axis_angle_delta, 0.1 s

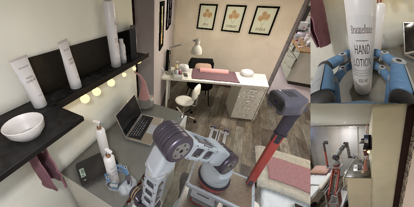R 412 -477 1212, -18 -98 0, -98 18 0, 47, tips 19 -31 147, 18 32 146, -18 32 146, -18 -31 147. Base. Camera 749 -60 1989, -73 -38 -57, -46 89 1

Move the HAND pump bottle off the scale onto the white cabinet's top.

position: 0.0 0.1 0.0; rotation: 0.98 0.20 0.07 0.1; gripper: 4.7; thumb: 0.0 0.1 -0.1; index: 0.0 0.1 0.0; middle: 0.0 0.1 0.0; ring: 0.0 0.1 0.0
base: 0.0 0.0 0.0
